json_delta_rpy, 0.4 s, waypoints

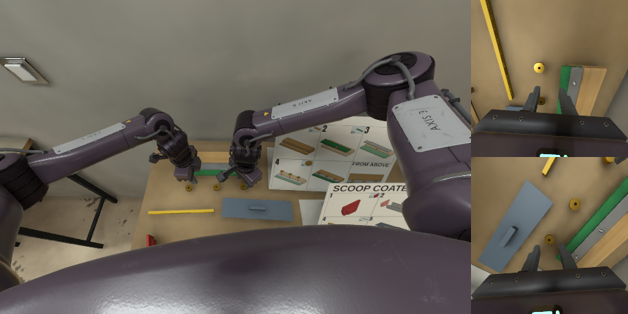R 403 -81 910, 0 0 -100, 84 54 0, 38. L 447 93 912, -2 -12 -99, 98 -20 1, 37. Base. Head -8 60. Camera 123 -9 1584, 49 -7 -87, -14 -99 0

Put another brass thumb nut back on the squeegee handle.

{"right": {"position": {"x": -0.1, "y": 0.2, "z": 0.0}}, "left": {"position": {"x": -13.8, "y": 25.2, "z": -2.1}, "rotation": {"roll": 5.6, "pitch": 0.8, "yaw": 48.1}}, "head": {"pan": -0.1, "tilt": 0.0}}
